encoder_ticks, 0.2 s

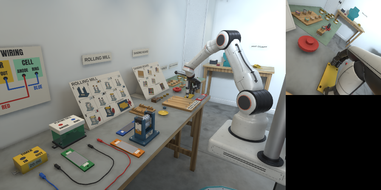R joints 30 33 94 -62 46 78, 602 -422 29, 1 -2 -100, 12 -99 2, 85, tips 20 13 177, 34 117 178, 9 121 178, -14 58 82, -30 58 75. Torso joints 498. Base. Camera -59 928 527, 63 -70 -33, -74 -67 0
2387,2424,3116,1338,2572,2933,85,20,13,177,34,117,178,9,121,178,-14,58,82,-30,58,75,498,0,0,2048

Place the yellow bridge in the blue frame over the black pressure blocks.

2388,2419,3118,1339,2572,2927,70,25,63,167,32,92,175,8,96,173,-15,59,81,-30,59,73,498,0,0,2048
